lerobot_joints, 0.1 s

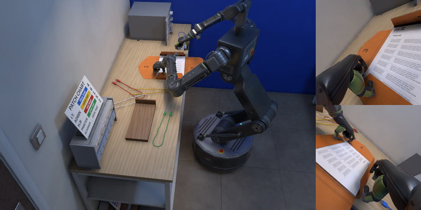R joints 87 45 -103 110 55 -33 42, 500 -70 72, 11 17 -98, 73 66 19, 28, tips 16 17 106, 16 76 108, 6 44 74, -10 40 66, -22 39 59. L joints 43 49 -56 111 29 -68 56, 515 207 14, 9 -4 -100, -100 2 -9, 27, tips 16 -18 106, 16 -76 108, 6 -44 74, -10 -41 66, -22 -39 60. Torso joints 371. Base. Camera -576 1599 1351, 45 -56 -69, -80 -60 -4
{"right_j1.pos": 87.5, "right_j2.pos": 45.4, "right_j3.pos": -103.3, "right_j4.pos": 109.7, "right_j5.pos": 54.9, "right_j6.pos": -33.3, "right_j7.pos": 41.7, "right_grip.pos": 29, "right_thumb_x.pos": 16.1, "right_thumb_y.pos": 17.2, "right_thumb_z.pos": 106.5, "right_index_x.pos": 16.0, "right_index_y.pos": 76.3, "right_index_z.pos": 108.0, "right_middle_x.pos": 6.4, "right_middle_y.pos": 43.9, "right_middle_z.pos": 74.5, "right_ring_x.pos": -9.5, "right_ring_y.pos": 40.0, "right_ring_z.pos": 66.1, "right_little_x.pos": -21.5, "right_little_y.pos": 39.4, "right_little_z.pos": 59.3, "left_j1.pos": 43.0, "left_j2.pos": 49.2, "left_j3.pos": -55.6, "left_j4.pos": 111.4, "left_j5.pos": 29.0, "left_j6.pos": -68.5, "left_j7.pos": 55.8, "left_grip.pos": 28, "left_thumb_x.pos": 15.9, "left_thumb_y.pos": -17.7, "left_thumb_z.pos": 106.5, "left_index_x.pos": 16.3, "left_index_y.pos": -76.4, "left_index_z.pos": 108.0, "left_middle_x.pos": 6.3, "left_middle_y.pos": -43.6, "left_middle_z.pos": 74.3, "left_ring_x.pos": -9.9, "left_ring_y.pos": -40.6, "left_ring_z.pos": 66.2, "left_little_x.pos": -21.8, "left_little_y.pos": -39.0, "left_little_z.pos": 59.7, "t1.pos": 370.8, "forward.pos": 0.0, "left.pos": 0.0, "turn_left.pos": 0.0}

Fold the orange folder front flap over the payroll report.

{"right_j1.pos": 85.3, "right_j2.pos": 55.0, "right_j3.pos": -103.8, "right_j4.pos": 120.7, "right_j5.pos": 45.6, "right_j6.pos": -31.0, "right_j7.pos": 45.4, "right_grip.pos": 29, "right_thumb_x.pos": 16.7, "right_thumb_y.pos": 17.1, "right_thumb_z.pos": 106.5, "right_index_x.pos": 15.9, "right_index_y.pos": 76.3, "right_index_z.pos": 108.0, "right_middle_x.pos": 6.4, "right_middle_y.pos": 43.9, "right_middle_z.pos": 74.6, "right_ring_x.pos": -9.6, "right_ring_y.pos": 40.2, "right_ring_z.pos": 65.8, "right_little_x.pos": -21.4, "right_little_y.pos": 39.4, "right_little_z.pos": 59.4, "left_j1.pos": 42.3, "left_j2.pos": 49.3, "left_j3.pos": -55.9, "left_j4.pos": 111.2, "left_j5.pos": 28.0, "left_j6.pos": -67.7, "left_j7.pos": 56.3, "left_grip.pos": 30, "left_thumb_x.pos": 16.3, "left_thumb_y.pos": -17.3, "left_thumb_z.pos": 107.4, "left_index_x.pos": 16.3, "left_index_y.pos": -76.6, "left_index_z.pos": 108.0, "left_middle_x.pos": 6.3, "left_middle_y.pos": -43.6, "left_middle_z.pos": 74.8, "left_ring_x.pos": -10.1, "left_ring_y.pos": -40.8, "left_ring_z.pos": 65.8, "left_little_x.pos": -21.3, "left_little_y.pos": -38.3, "left_little_z.pos": 59.7, "t1.pos": 367.1, "forward.pos": -0.1, "left.pos": 0.1, "turn_left.pos": 0.0}
